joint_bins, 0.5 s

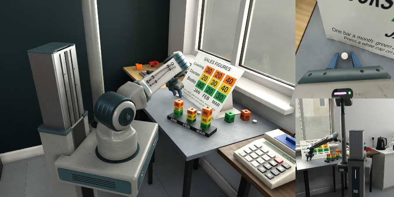R joints -60 75 50 63 -83 49 -115, 188 746 778, 22 40 -89, 87 -50 -1, 38. Torso joints 482. Base. Camera 342 -651 1414, -22 87 -43, 97 25 0

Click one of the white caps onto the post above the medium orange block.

128 128 128 127 128 128 127 1 128 128 128 128
